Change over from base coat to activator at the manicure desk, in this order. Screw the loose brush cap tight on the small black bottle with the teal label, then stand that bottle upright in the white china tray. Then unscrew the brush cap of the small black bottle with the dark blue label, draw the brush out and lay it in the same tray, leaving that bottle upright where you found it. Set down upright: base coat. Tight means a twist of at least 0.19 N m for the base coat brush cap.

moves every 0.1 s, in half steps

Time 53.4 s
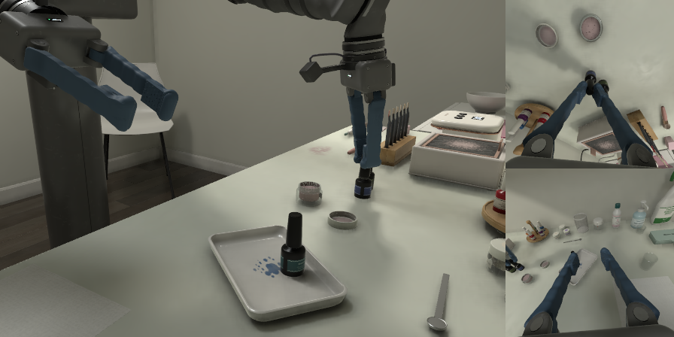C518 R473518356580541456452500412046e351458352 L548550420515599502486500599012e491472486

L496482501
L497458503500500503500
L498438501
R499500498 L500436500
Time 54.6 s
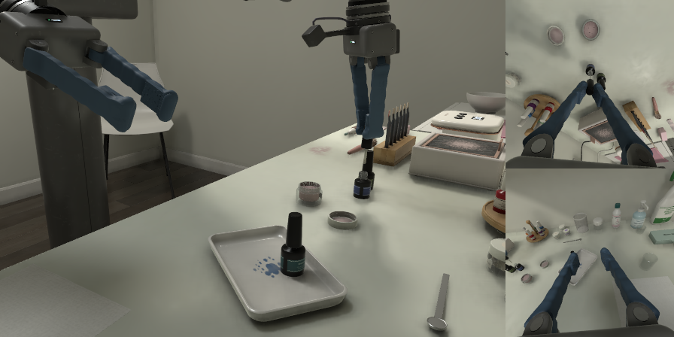C518 R472518355580541456452499412046e351458352 L547538420513599502486500599012e497469491

L489502496500492503500
R500500500 L471502488498480507500
L445504476496464514500
L419506465494446521500
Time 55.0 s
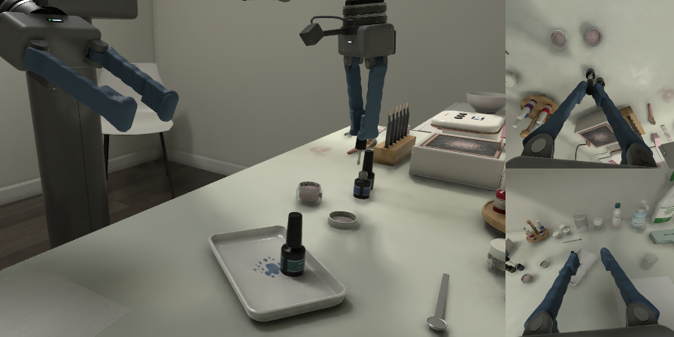C518 R473518355580541456452500412046e351458352 L543538419510600502476501597012e495470490

L404508454488434529500
L399510442482428537500
L404508433472428543500e502530514
L409508426464430544500e512548538
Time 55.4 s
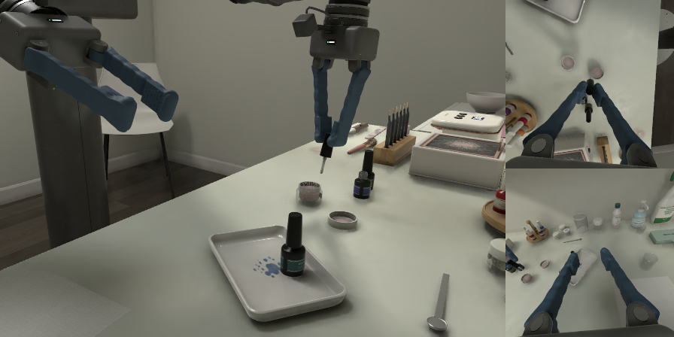C518 R473518355580541456452500412046e351458352 L527539410492599493441501580012e493472488

L416510422456432544500
L422510417450434541500
L428510411445436537500
L434508409440438531500
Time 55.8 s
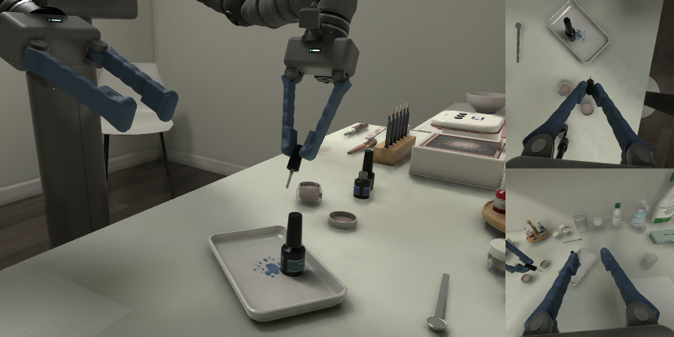C518 R473518355580541456452500412046e351458352 L513541396478590462414501551012e494485497

L443506407436438527500
L448506404431440521500
L454504402427440516500
L456504398424442510500e381622522
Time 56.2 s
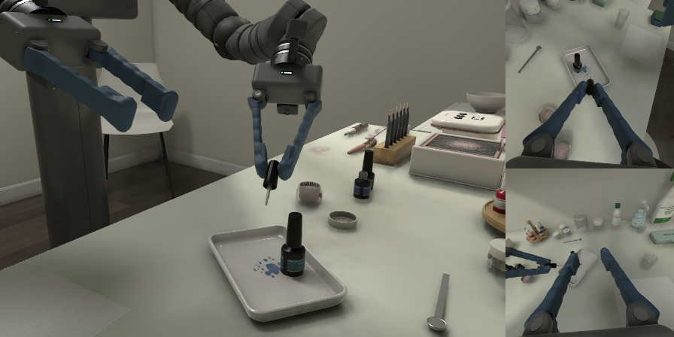C518 R473518355580541456452500412046e351458352 L504543380487566426402500518012e486504507

L464512410432448504500e354608494
L472532429445458501500e359580475
L485552455463470498500e397548476
L493560477e446520484
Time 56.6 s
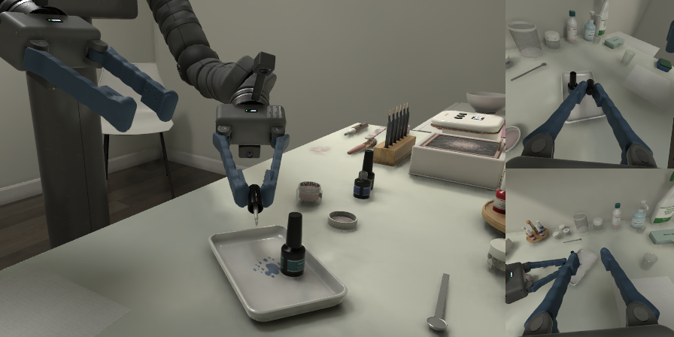C518 R473518355580541456452500412046e351458352 L499547367506538408400499493012e465518505

L498550491
hold
hold
L500502500500500500500
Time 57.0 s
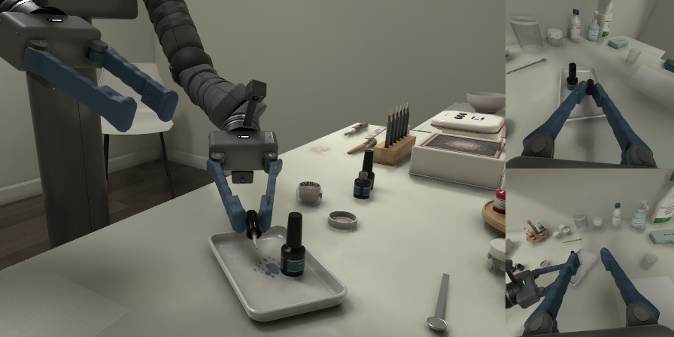C518 R473518355580541456452500412046e351458352 L499553366510534407401500490012e463519504

hold
hold
L502514499
L500526497
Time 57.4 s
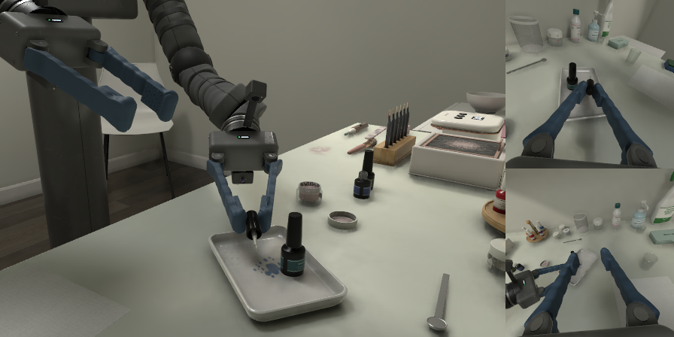C518 R473518355580541456452500412046e351458352 L499554366510534407401500490012e463519504

L500534494
L500532494
L500522497
L502512499500500500513
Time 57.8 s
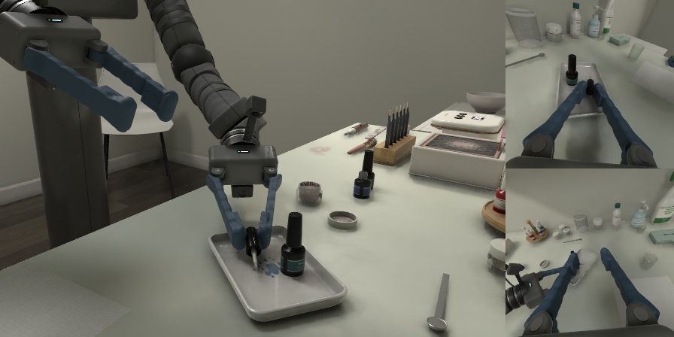C518 R473518355580541456452500412046e351458352 L499559365510534407401500490012e464517502

hold
hold
hold
L500498500
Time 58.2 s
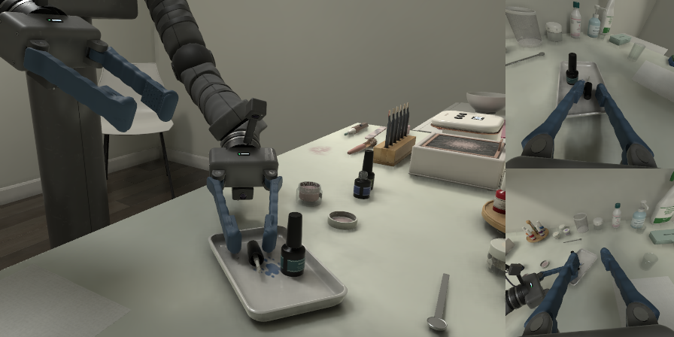C518 R473518355580541456452500412046e351458352 L499559365510534406401500490025e464517502

L498482504
L498464510500502500504
L499440520500504500500
L498422531500508500510
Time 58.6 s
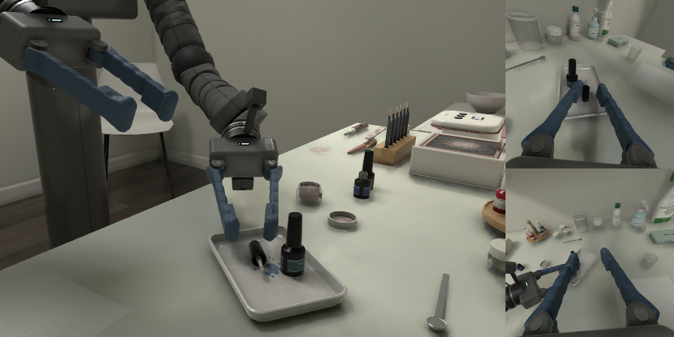C518 R473518355580541456452500412046e351458352 L499554366509534406400500491029e464519504

L494410542500516500500e529514554
L495404552500522500507e550504560
L491410553500524500500e560494559
L490418549500524500504e558488551
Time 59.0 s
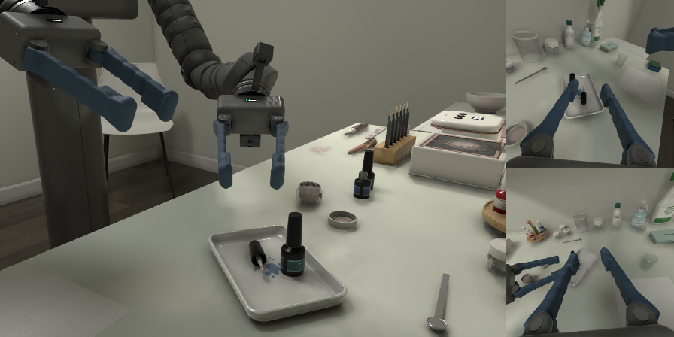C518 R473518355580541456452500412046e351458352 L498539374500534406400500500046e469520513

L492434539498520501500
L494450529498516501500
L496472517
L497486508
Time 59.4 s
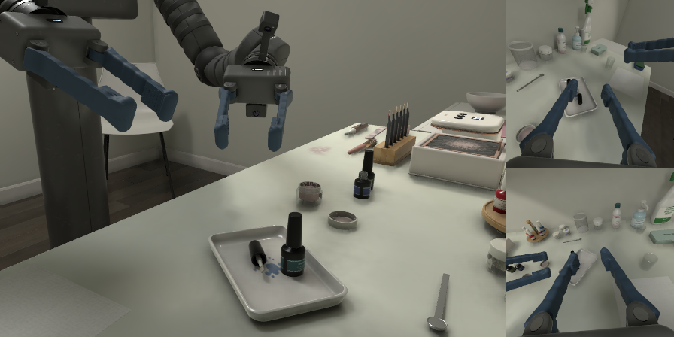C518 R473518355580541456452500412046e351458352 L497530380491534406400500510050e476519519

hold
L500498500500502500500
L500500500
hold
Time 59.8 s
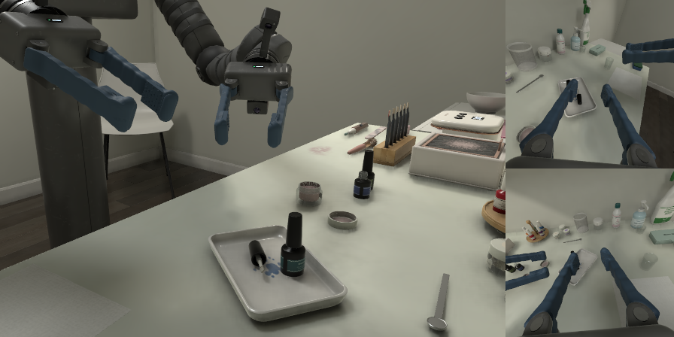C518 R473518355580541456452500412046e351458352 L497529380490534407401500511050e476518519

hold
hold
hold
hold
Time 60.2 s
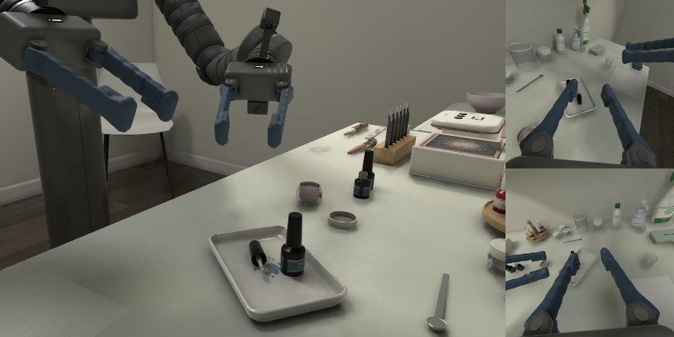C518 R473518355580541456452500412046e351458352 L497529380490534407401500511050e476518519

hold
hold
hold
hold
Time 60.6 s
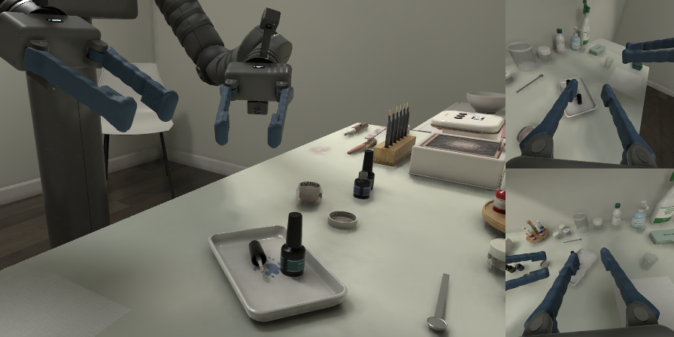C518 R473518355580541456452500412046e351458352 L497529380490534407401500511050e476518519

hold
hold
hold
hold
